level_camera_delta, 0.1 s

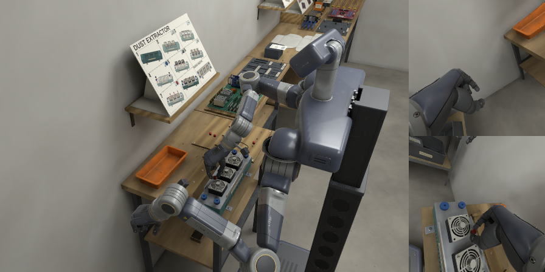R 33 968 1036, 0 100 0, -95 0 -32, 5, tips 15 31 124, 16 58 125, 7 45 62, -10 42 56, -22 41 51. L -184 911 723, 0 100 -1, 89 -1 -45, 11, tips 15 -29 125, 15 -65 126, 7 -44 74, -10 -40 66, -21 -39 60. Base. Camera 1064, -1 59 80, 100 1 0

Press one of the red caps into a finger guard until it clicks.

R495490499500500500506t500496500i499505500m500500502r500500501l500500501 L500500500500500500499t501500500i500500500m500500500r500500500l501500500 B500500500
